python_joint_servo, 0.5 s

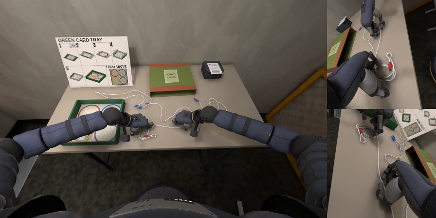R joints 43 42 -76 97 56 -39 -4, 476 -94 796, 0 1 -100, 53 85 1, 3, tips 18 34 106, 18 60 108, 6 44 75, -10 40 66, -21 39 59. L joints 42 47 -74 106 56 -45 -5, 438 112 817, -2 5 -100, -47 88 5, 30, tips 16 -16 107, 16 -78 107, 7 -43 74, -10 -40 66, -21 -39 59. Torso joints 760. Base. Head 0 54. Camera 122 0 1462, 58 0 -81, 0 -100 0
right.servo_j([0.758, 0.726, -1.333, 1.694, 0.977, -0.678, -0.067])
right.gripper.move(0.003)
right.move_thumb(0.018, 0.034, 0.106)
right.move_index(0.018, 0.060, 0.108)
right.move_middle(0.006, 0.044, 0.075)
right.move_ring(-0.010, 0.040, 0.066)
right.move_little(-0.021, 0.039, 0.059)
left.servo_j([0.732, 0.813, -1.297, 1.853, 0.981, -0.792, -0.088])
left.gripper.move(0.030)
left.move_thumb(0.016, -0.016, 0.107)
left.move_index(0.016, -0.078, 0.107)
left.move_middle(0.007, -0.043, 0.074)
left.move_ring(-0.010, -0.040, 0.066)
left.move_little(-0.021, -0.039, 0.059)
torso.move(0.760)
base.move(0.000, 0.000, 0.000)
head.move(0.000, 0.948)

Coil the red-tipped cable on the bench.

right.servo_j([0.757, 0.723, -1.335, 1.689, 0.978, -0.679, -0.069])
right.gripper.move(0.004)
right.move_index(0.017, 0.062, 0.109)
right.move_middle(0.006, 0.044, 0.074)
left.servo_j([0.900, 0.696, -1.377, 1.588, 1.617, -1.031, -1.169])
left.move_thumb(0.016, -0.015, 0.107)
left.move_index(0.015, -0.078, 0.107)
